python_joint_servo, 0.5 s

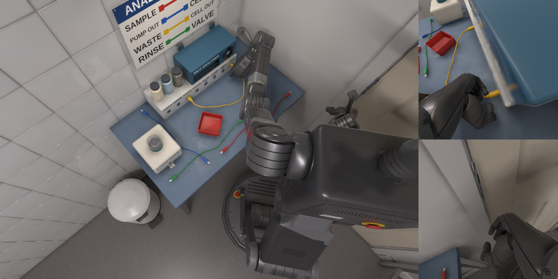R joints 13 12 -56 130 -34 -115 132, 362 -82 130, 64 30 -71, 25 -95 -17, 9, tips 17 30 106, 18 64 107, 6 44 74, -10 40 66, -22 39 60. L joints 44 4 -4 54 -18 -104 152, 567 329 26, 45 10 -89, 78 -52 34, 10, tips 17 -29 106, 18 -65 108, 6 -43 76, -10 -41 64, -22 -39 59. Torso joints 370. Base. Camera -196 338 958, 37 6 -93, 18 -98 1
right.servo_j([0.221, 0.218, -0.970, 2.268, -0.589, -2.007, 2.303])
right.gripper.move(0.009)
right.move_thumb(0.017, 0.030, 0.106)
right.move_index(0.018, 0.064, 0.107)
right.move_middle(0.006, 0.044, 0.074)
right.move_ring(-0.010, 0.040, 0.066)
right.move_little(-0.022, 0.039, 0.060)
left.servo_j([0.768, 0.073, -0.072, 0.946, -0.313, -1.812, 2.650])
left.gripper.move(0.010)
left.move_thumb(0.017, -0.029, 0.106)
left.move_index(0.018, -0.065, 0.108)
left.move_middle(0.006, -0.043, 0.076)
left.move_ring(-0.010, -0.041, 0.064)
left.move_little(-0.022, -0.039, 0.059)
torso.move(0.370)
base.move(0.000, 0.000, 0.000)

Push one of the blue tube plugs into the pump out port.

right.move_middle(0.006, 0.044, 0.075)
right.move_ring(-0.010, 0.040, 0.065)
right.move_little(-0.021, 0.039, 0.060)
left.servo_j([0.548, 0.175, -0.127, 1.424, -0.267, -1.944, 2.340])
left.move_thumb(0.017, -0.030, 0.106)
left.move_index(0.017, -0.065, 0.108)
left.move_middle(0.006, -0.043, 0.075)
left.move_ring(-0.010, -0.040, 0.066)
left.move_little(-0.022, -0.039, 0.060)
base.move(0.000, 0.000, 0.001)
